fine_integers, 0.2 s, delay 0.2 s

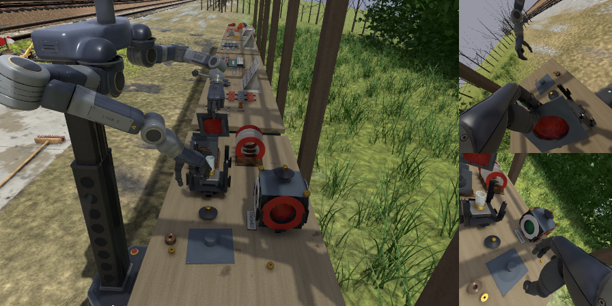R 364 -318 301, 0 -1 -100, 87 50 0, 58, tips 15 10 124, 24 83 125, 6 83 125, -10 40 66, -21 39 59. L 395 139 346, 1 -11 -99, 0 99 -11, 0, tips 15 -42 122, 23 -52 125, 6 -57 127, -10 -43 56, -22 -42 51. Base. Camera 480 -1100 841, 0 87 -48, 100 2 5
36435,-31769,30098,15760,27144,-110,5775,1468,1027,12424,2404,8297,12543,619,8306,12510,-1001,4042,6583,-2127,3888,5932,39493,13878,34608,-38,31303,-1677,0,1492,-4179,12197,2337,-5174,12459,624,-5659,12725,-976,-4262,5568,-2203,-4215,5084,0,0,0

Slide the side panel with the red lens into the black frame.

36430,-31780,30100,15759,27143,-115,5721,1474,1035,12426,2402,8314,12544,616,8312,12507,-1002,4016,6549,-2096,3887,5945,39504,13999,33805,-348,31787,-2264,0,2630,-8600,8984,1559,-2175,10460,325,-2059,9627,-993,-4210,5620,-2139,-4135,5154,-17,-3,-1
